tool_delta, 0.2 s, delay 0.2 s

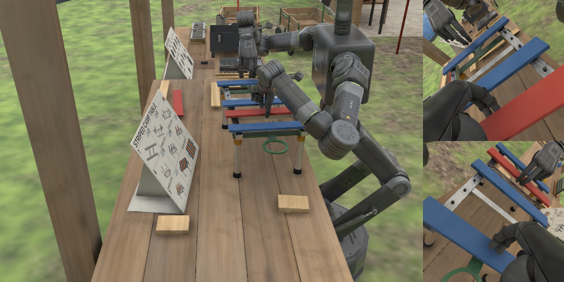R 161 670 1735, -1 99 10, 9 10 -99, 59, tips 15 10 125, 24 84 126, 6 84 126, -10 40 66, -21 39 59. L 190 694 1402, 0 100 4, 9 4 -100, 40, tips 16 -18 124, 24 -73 125, 7 -73 125, -10 -43 56, -22 -42 51. Base. Camera 1717, -1 51 86, 100 1 0

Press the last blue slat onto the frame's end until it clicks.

R500500500500500500501t500500500i500500500m500500500r500500500l500500499 L500499504501500501485t501491499i499505499m500504499r500500500l500500500 B500500500
